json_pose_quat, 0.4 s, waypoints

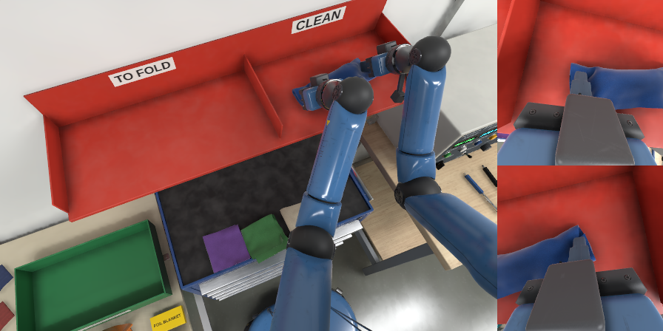R 703 -353 354, 66 0 -75, -1 -100 0, 0. L 679 -151 357, 69 0 -73, -1 -100 0, 0. Base. Camera 244 177 991, 42 -15 -90, -38 -93 -2
{"right": {"position": [0.703, -0.353, 0.354], "rotation": [0.000, 0.936, -0.003, 0.352], "gripper": 0.000}, "left": {"position": [0.679, -0.151, 0.357], "rotation": [0.001, 0.929, -0.003, 0.371], "gripper": 0.000}, "base": [0.000, 0.000, 0.000]}

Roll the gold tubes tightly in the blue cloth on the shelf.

{"right": {"position": [0.715, -0.354, 0.347], "rotation": [0.001, 0.937, -0.004, 0.348]}, "left": {"position": [0.695, -0.152, 0.354], "rotation": [0.000, 0.929, -0.004, 0.370]}}
